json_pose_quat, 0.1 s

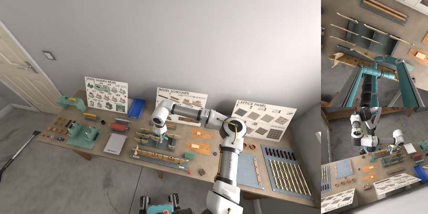R 512 -28 162, 1 0 -100, -43 -91 -1, 32, tips 0 53 154, 6 3 198, -6 3 198. Camera 108 -10 1035, 62 -4 -78, -6 -100 0
{"arm": {"position": [0.512, -0.028, 0.162], "rotation": [0.002, -0.976, 0.218, -0.004], "gripper": 0.032, "thumb": [0.000, 0.053, 0.154], "index": [0.006, 0.003, 0.198], "middle": [-0.006, 0.003, 0.198]}}

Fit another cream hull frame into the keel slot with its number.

{"arm": {"position": [0.505, -0.015, 0.179], "rotation": [0.003, -0.948, 0.319, -0.008], "gripper": 0.028, "index": [-0.004, 0.002, 0.195], "middle": [0.003, 0.002, 0.195]}}
